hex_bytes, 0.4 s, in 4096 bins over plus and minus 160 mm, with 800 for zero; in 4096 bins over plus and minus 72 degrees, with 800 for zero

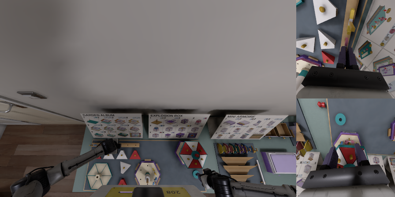R 337 781 -194, 0 100 0, -97 0 -25, 48. L -235 883 -32, -1 100 0, 2 0 100, 5. Base. Head 0 69. Camera 995, 0 93 36, 100 0 0

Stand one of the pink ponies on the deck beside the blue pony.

8008008008008008007E376958065F800800800FF7800800800800800
